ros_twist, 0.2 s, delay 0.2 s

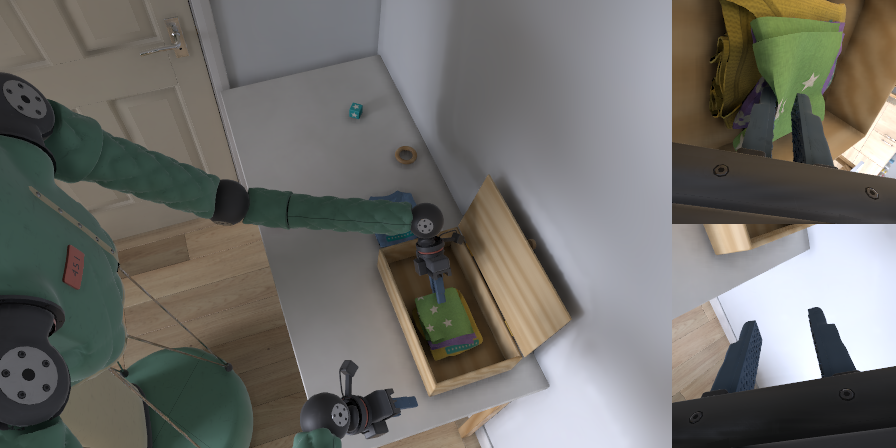R 642 -345 1027, 77 1 -64, 64 0 77, 40. L 857 -88 860, 1 -68 -73, 0 -73 68, 15. Base. Camera 451 -537 2155, 14 49 -86, 96 -29 -1

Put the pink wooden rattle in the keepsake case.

right_twist: {linear: {x: 0.000, y: 0.000, z: 0.000}, angular: {x: 0.00, y: 0.00, z: 0.00}}
right_gripper: {position: 0.040}
left_twist: {linear: {x: -0.001, y: 0.028, z: 0.007}, angular: {x: 0.14, y: 0.02, z: 0.00}}
left_gripper: {position: 0.015}
cmd_vel: {linear: {x: 0.000, y: 0.000}, angular: {z: 0.00}}
